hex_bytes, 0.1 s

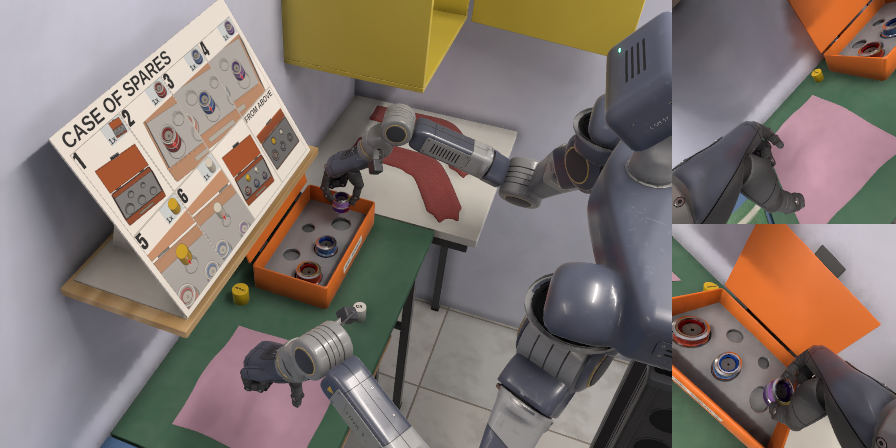R 21 1028 1206, 0 100 0, -98 0 21, 21, tips 15 22 124, 15 71 125, 6 45 62, -10 43 56, -22 42 51. L -93 1016 696, 1 100 0, 80 0 -60, 49, tips 15 -3 125, 15 -90 125, 6 -43 74, -10 -40 66, -21 -39 60. Base. Camera 1132, 1 68 74, 100 -1 0

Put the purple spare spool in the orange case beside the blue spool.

8047FF81F800800800F0A8008008008008008008008008008008008008008008008008008008008008007D3800800800800800800800800800800800800800800800800800800
